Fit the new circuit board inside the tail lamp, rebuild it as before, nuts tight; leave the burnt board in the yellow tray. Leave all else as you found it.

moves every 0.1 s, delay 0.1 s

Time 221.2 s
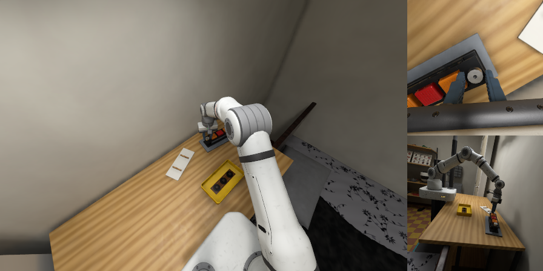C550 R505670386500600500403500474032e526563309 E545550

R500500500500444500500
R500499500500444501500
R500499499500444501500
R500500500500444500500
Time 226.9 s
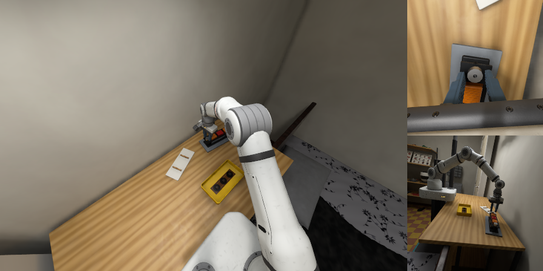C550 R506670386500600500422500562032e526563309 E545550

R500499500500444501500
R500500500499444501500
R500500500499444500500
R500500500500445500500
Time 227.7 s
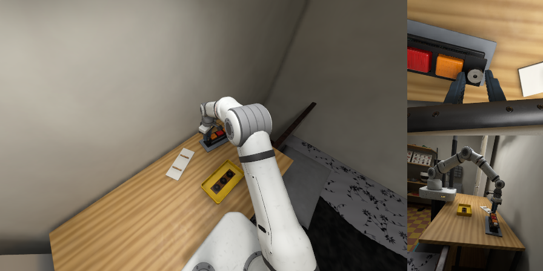C550 R505670386500600500446500416032e526563309 E545550

R500499500499444500500
R500500500500444500500
R500500500500444500500
R500500499500445501500
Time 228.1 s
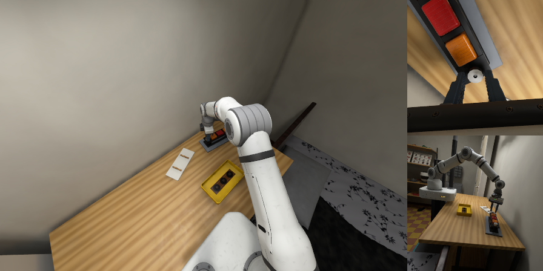C550 R505670386500600500526500403032e526563309 E545550

R500501500500445501500
R500501500500444500500
R500500500500444500500
R500499500500452500482
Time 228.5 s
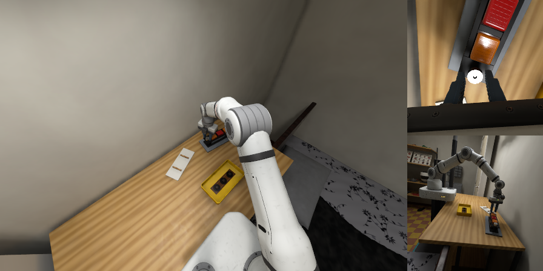C550 R506670386500600500589500454032e526563309 E545550

R500499500500490500500
R500500499500532500500
R500500500500552500500
R500500500500556500500
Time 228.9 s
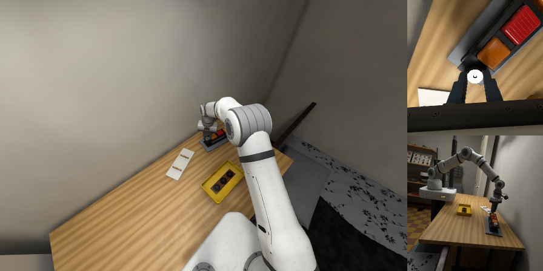C550 R505670386500600500595500470025e526563309 E545550

R500500500500556500500
R500500500500556499500
R500500500500556499500
R500500500501556499500
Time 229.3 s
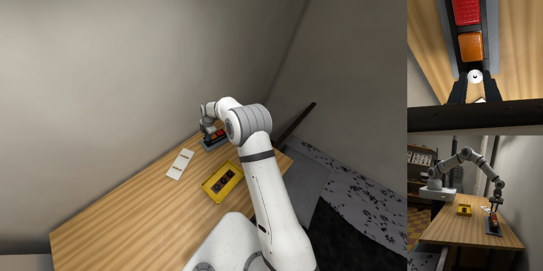C550 R505670386500600500542500409025e526563309 E545550

R500500500501556500500
R500500500500556500500
R500500500500556500500
R500500500500556499500
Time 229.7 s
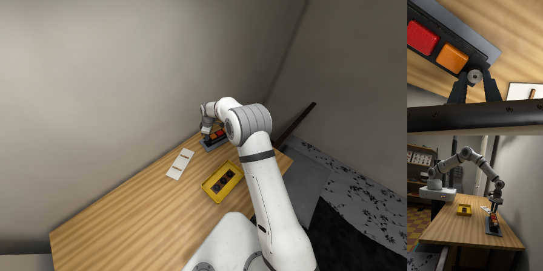C550 R505670386500600500461500408025e526563309 E545550

R500500500500556499500
R500500500501556500500
R500500500501556500500
R500500500500556499500
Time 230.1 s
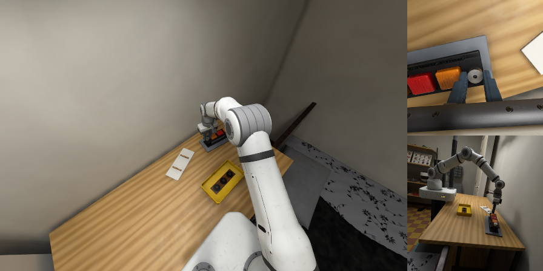C550 R505670386500600500405500468025e526563309 E545550

R500500500500556499500
R500500500501556499500
R500500500501556499500
R500500500500556500500
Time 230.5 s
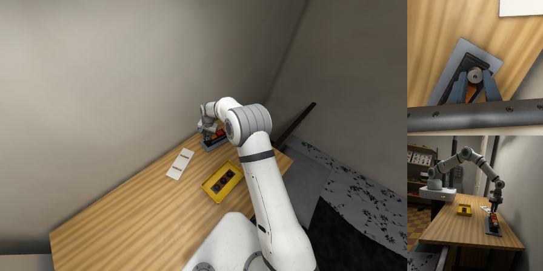C550 R506670386500600500412500548025e526563309 E545550

R500500500500556500500
R500500500500556500500
R500500500500556499500
R500500500500556499500
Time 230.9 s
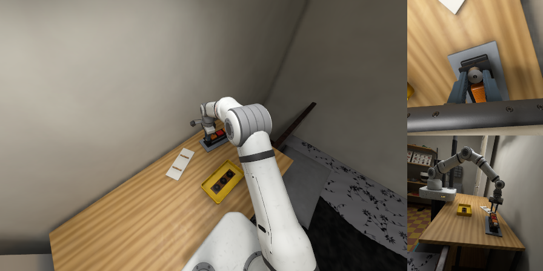C550 R506670386500600500477500597025e526563309 E545550

R500500500501555499500
R500500500501556500500
R500500500501556500500
R500500500500552500500
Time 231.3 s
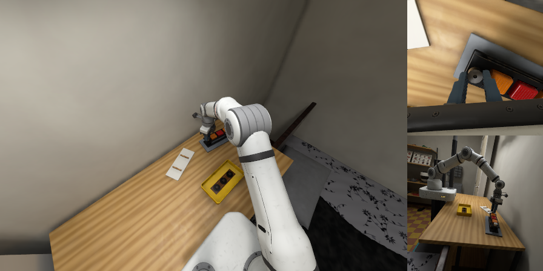C550 R505670386500600500556500583025e526563309 E545550

R500500500500533499500
hold
R500500500500502500500
hold
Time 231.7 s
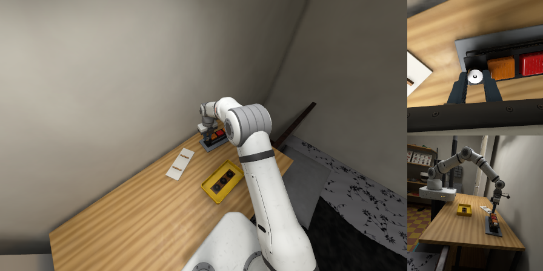C550 R506670386500600500589500546025e526564309 E545550

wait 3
R500501500
hold
hold
R500501500500501500510
R500501500500498500507
R500501500500477500500
R500500500500455500500
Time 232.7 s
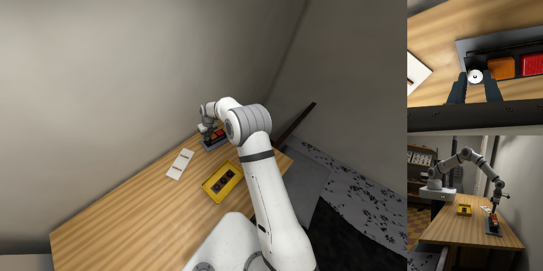C550 R506670386500600500587500550031e526564309 E545550

R500499499500445500500
R500498499500444501500
R500499500499444501500
R500500500499444500500
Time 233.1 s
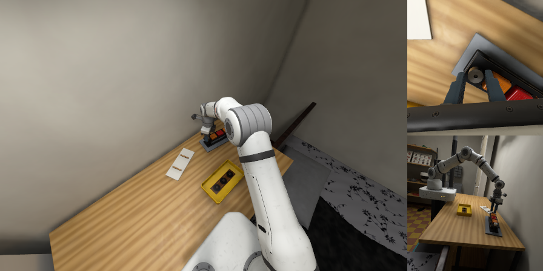C550 R506670386500600500524500597032e526563309 E545550

R500500500500444500500
R500499500500444501500
R500499500499445501500
R500500500499445500500
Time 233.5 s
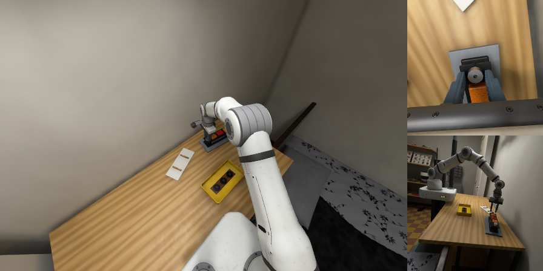C550 R506670386500600500444500583032e526563309 E545550

R500501500500444500500
R500500500500444500500
R500499500500444500500
R500500500499444501500
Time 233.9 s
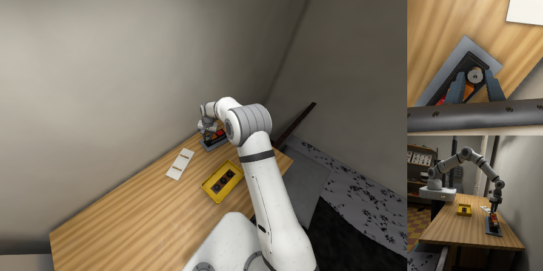C550 R506670386500600500401500515032e526563309 E545550

R500500500499444501500
R500500500500445500500
R500499500500445500500
R500499499500444500500
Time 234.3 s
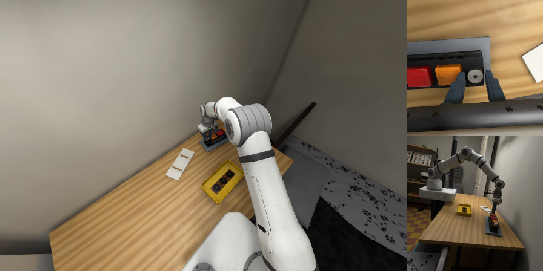C550 R505670386500600500422500437032e526563309 E545550

R500500500500444501500
R500500500499444500500
R500501500499444500500
R500501500500444501500
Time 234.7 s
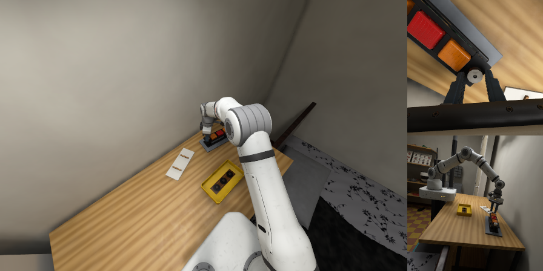C550 R505670386500600500495500400032e526563309 E545550

R500500500500444501500
R500500500500445500500
R500500500500445500500
R500500500500452500482
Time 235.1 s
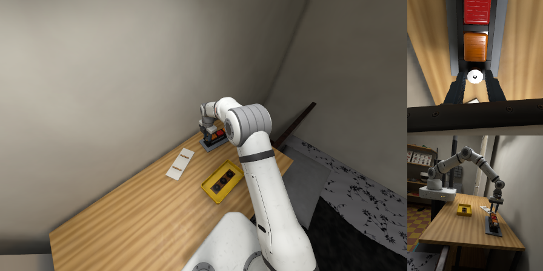C550 R505671386500600500570500429032e526563309 E545550

R500499499500490500500
R500500499500532500500
R500500500500552500500
R500500500500556500500
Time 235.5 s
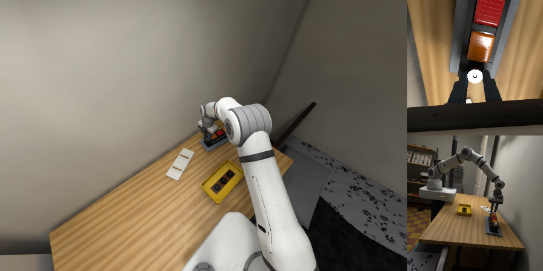C550 R505670386500600500568500426023e526563309 E545550

R500500500501556500500
R501500500501556499500
R501500500500556499500
R501500500500556500500
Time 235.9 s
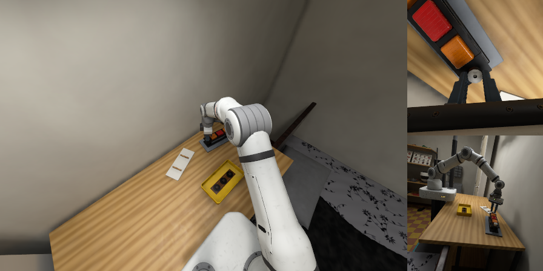C550 R505670386500600500491500400023e526563309 E545550

R501500500500556500500
R501500499500556499500
R501500499500556499500
R500500499500556499500
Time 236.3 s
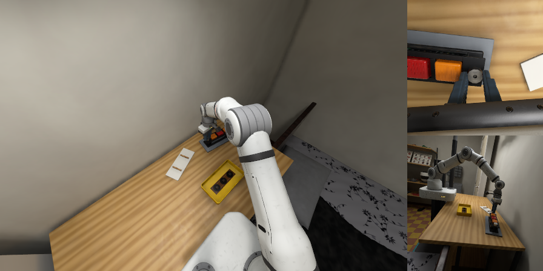C550 R505670386500600500420500440023e526563309 E545550

R500500499500556499500
R500500499500556499500
R500500499500556499500
R500500499501557499500
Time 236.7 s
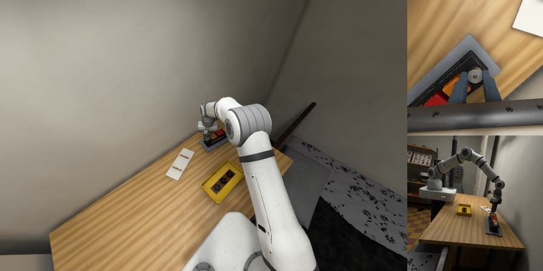C550 R505671386500600500402500518023e526564309 E545550

R500500499500557499500
R500500499500554499500
R500500499500541500500
R500500499500527500500
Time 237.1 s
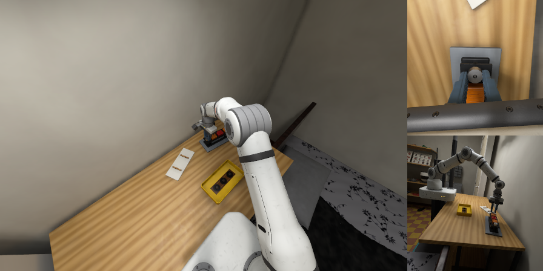C550 R506671386500600500444500583023e526563309 E545550

R500500499500520500500
R500500499500519500500
R500500499500519500500
R500500499500519500500
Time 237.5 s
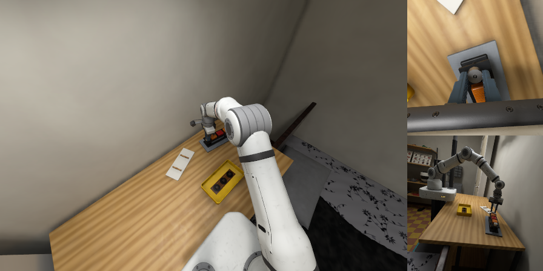C550 R506671386500600500472500596023e526563309 E545550

R500500499500519500500
R500500500500519499500
R500500500500519499500
R500500500500519500500
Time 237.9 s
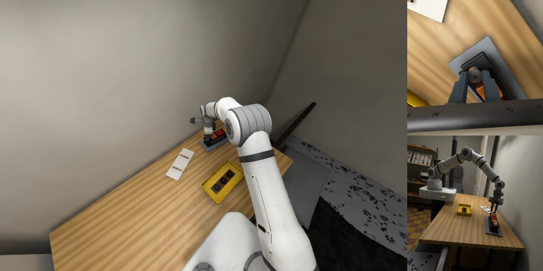C550 R506671386500600500499500600023e526564309 E545550

R499500500500519500500
R499500500500519500500
R499500500500519500500
R500500500500519500500
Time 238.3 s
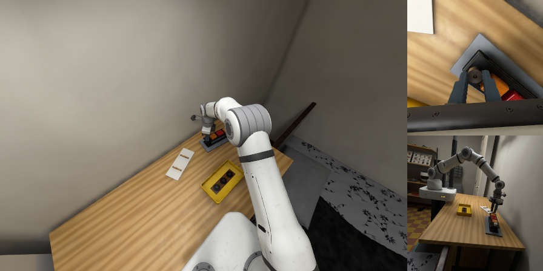C550 R506671386500600500527500596023e526564309 E545550

R500500500501519500500
R500500500500500500500
hold
hold
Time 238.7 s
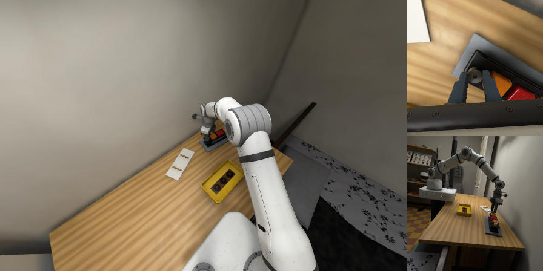C550 R506671386500600500537500593023e526564309 E545550

hold
hold
R500500500500500500510
R500499500500500500509
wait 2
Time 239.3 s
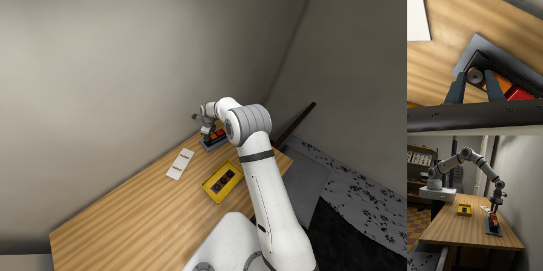C550 R506670386500600499536501593033e526564309 E545550

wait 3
R500493500501500500500
R500485500
R500474500
R500468500
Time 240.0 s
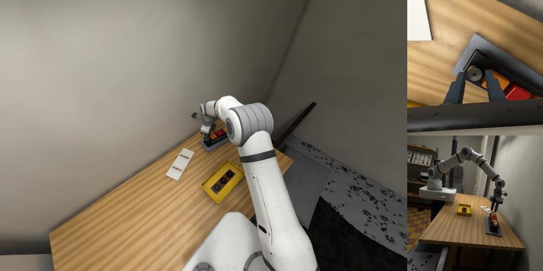C550 R506667386500600500536500593032e526562308 E545550

R500471500
R500481499
R500491500
hold
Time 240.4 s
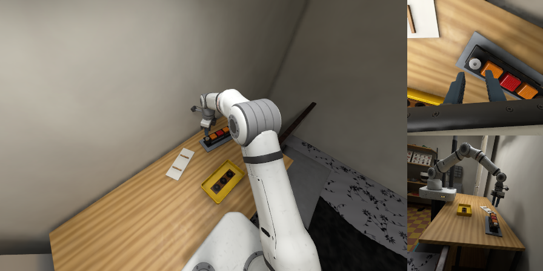C550 R506656386500600500536500593032e527557305 E545550

hold
hold
hold
hold
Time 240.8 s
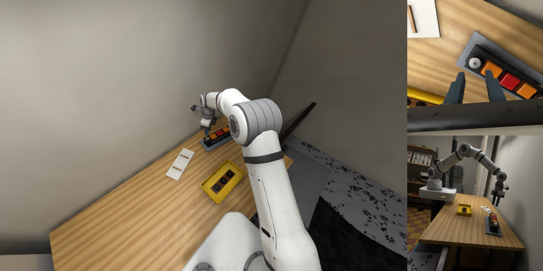C550 R506655386500600500536500593032e527556305 E545550

hold
hold
hold
hold
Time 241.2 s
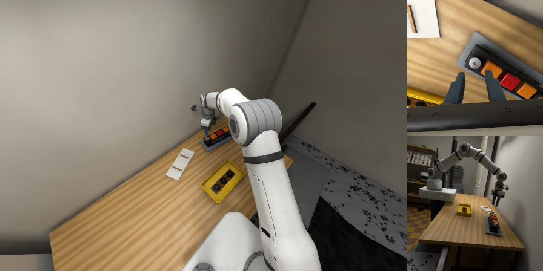C550 R506655386500600500536500593032e527556305 E545550

done
